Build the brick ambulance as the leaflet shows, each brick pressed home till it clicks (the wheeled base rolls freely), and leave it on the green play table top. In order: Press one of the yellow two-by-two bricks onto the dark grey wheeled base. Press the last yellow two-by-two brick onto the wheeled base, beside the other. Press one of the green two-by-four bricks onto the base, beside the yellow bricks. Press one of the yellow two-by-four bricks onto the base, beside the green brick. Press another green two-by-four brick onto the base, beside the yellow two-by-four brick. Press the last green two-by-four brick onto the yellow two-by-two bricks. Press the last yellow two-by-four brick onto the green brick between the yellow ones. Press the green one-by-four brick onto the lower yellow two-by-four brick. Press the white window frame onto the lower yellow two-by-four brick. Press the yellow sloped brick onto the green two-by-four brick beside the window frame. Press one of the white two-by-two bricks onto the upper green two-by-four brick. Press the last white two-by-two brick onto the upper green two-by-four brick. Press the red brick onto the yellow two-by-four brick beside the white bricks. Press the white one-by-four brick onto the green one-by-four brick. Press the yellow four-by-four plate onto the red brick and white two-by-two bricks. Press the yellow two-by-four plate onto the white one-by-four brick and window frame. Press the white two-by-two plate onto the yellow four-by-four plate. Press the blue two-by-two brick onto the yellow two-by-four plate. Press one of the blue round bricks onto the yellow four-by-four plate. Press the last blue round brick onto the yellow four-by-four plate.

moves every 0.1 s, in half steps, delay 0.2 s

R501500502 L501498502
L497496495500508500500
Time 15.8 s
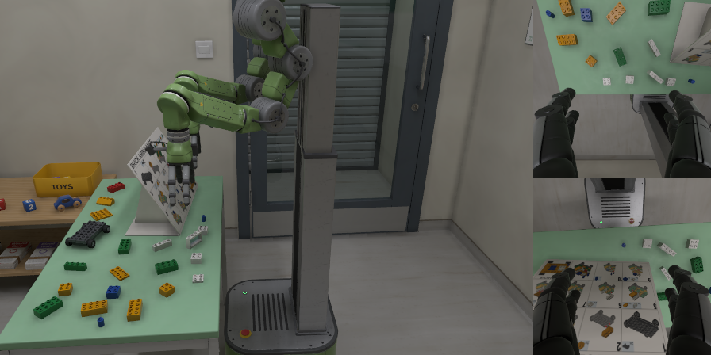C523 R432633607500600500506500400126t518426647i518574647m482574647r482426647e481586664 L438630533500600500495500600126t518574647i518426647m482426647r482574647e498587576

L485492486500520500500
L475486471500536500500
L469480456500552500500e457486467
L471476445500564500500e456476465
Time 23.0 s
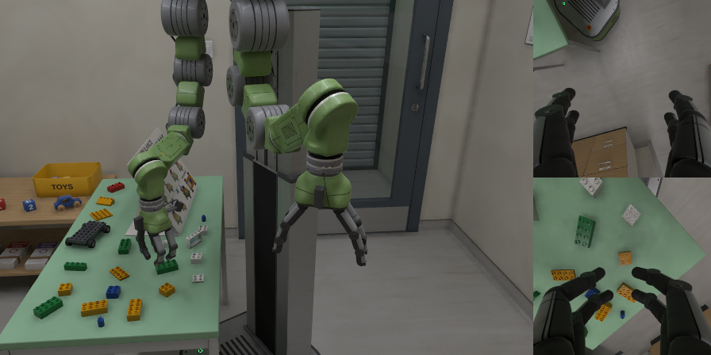C523 R424665501500600500573500432039t518469646i518524645m482524645r482476645e436593576 L522605419500600500596500473126t518574647i518426647m482426647r482574647e499570487

R500530497498492501500
R502528499498494501500
R503524498497494500500i500501500m500501500r500499500
R502520499
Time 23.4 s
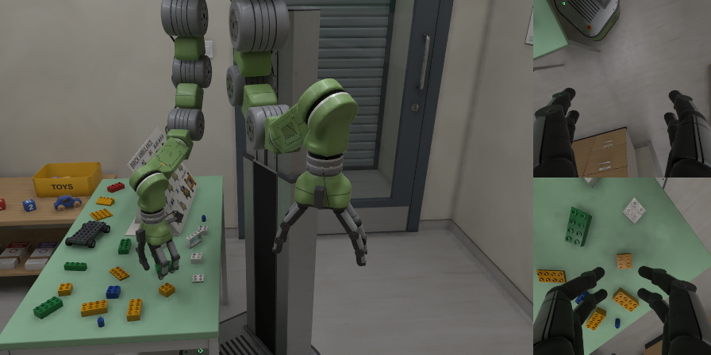C523 R424673500500600500577500436047t518468647i518531647m482531647r482469647e436594574 L522605419500600500596500473126t518574647i518426647m482426647r482574647e499570487

R500516500500496500500
R500512500
hold
hold
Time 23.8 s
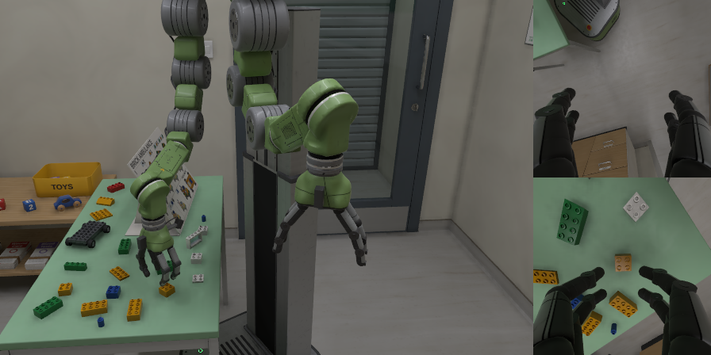C523 R425677499500600500579500439048t518468647i518532647m482532647r482468647e436595573 L522605419500600500596500473126t518574647i518426647m482426647r482574647e499570487

hold
hold
R500500503
R501502504
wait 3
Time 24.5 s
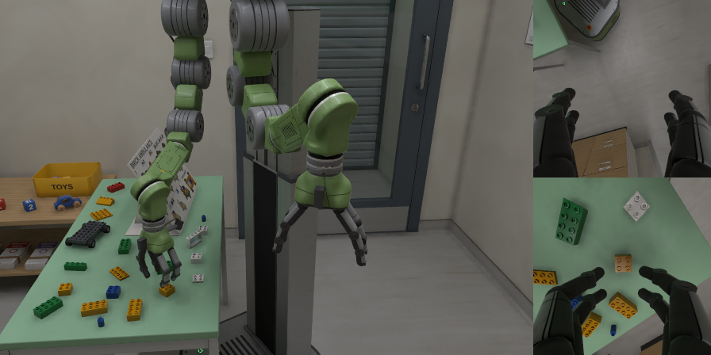C523 R425678499500600500579500439048t518468647i518532647m482532647r482468647e436595573 L522605419500600500596500473126t518574647i518426647m482426647r482574647e499570487

R500526500
R500552497500498500500t500504500i500497500m500497500r500503500
R500554497t500509500i500491500m500491500r500509500
R500540500t500513500i500487500m500487500r500513500
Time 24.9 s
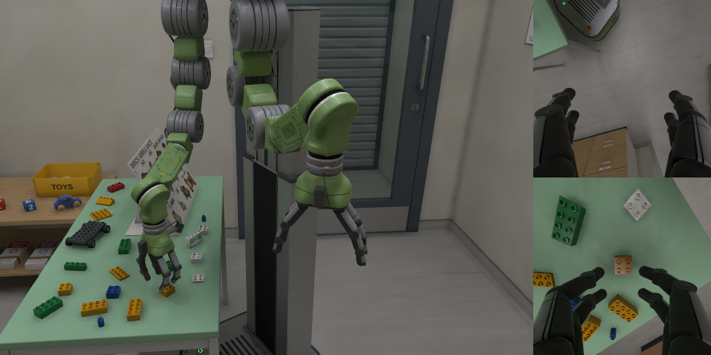C523 R425682499500600500579500439048t518468647i518532647m482532647r482468647e436595572 L522605419500600500596500473126t518574647i518426647m482426647r482574647e499570487

R501526502497500500500t500513500i500487500m500487500r500513500
R501514502t500503499i500496499m500496499r500504499
R501506504t500506497i500492497m500494497r500506497
R501504504t500509496i500487495m500491496r500509496
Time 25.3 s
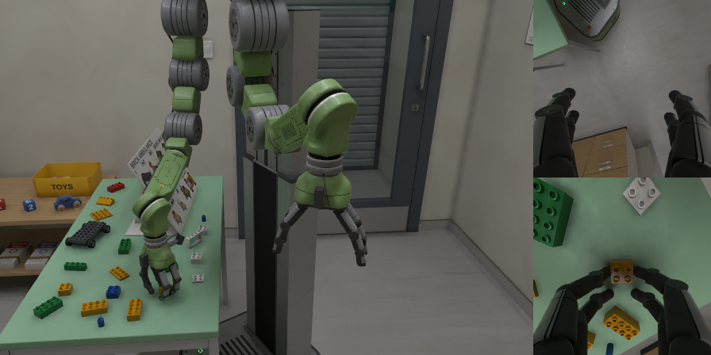C523 R425690498500600500580500440027t518479648i518522648m482519647r482481647e435595568 L522605419500600500596500473126t518574647i518426647m482426647r482574647e499570487

Ri500486495m500490496r500510496
R501502502t500510497i500485496
Ri500486496
R500502503m500499500r500501500
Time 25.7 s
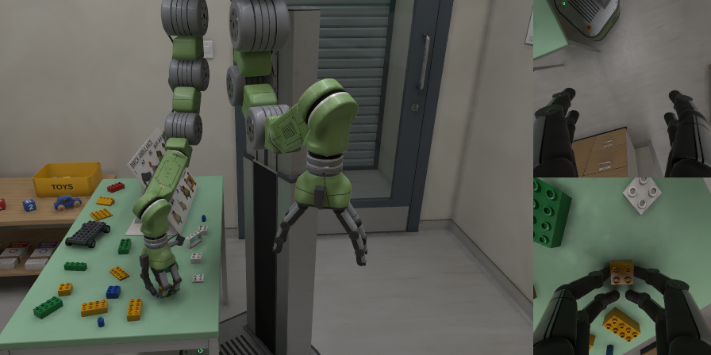C523 R425690498500600500580500439026t518479646i518522646m482510643r482490643e435596568 L522605419500600500596500473126t518574647i518426647m482426647r482574647e499570487

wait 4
R500500503
R500494503
R500478503500498500500
R495462506500492500500
R475456520500478500500
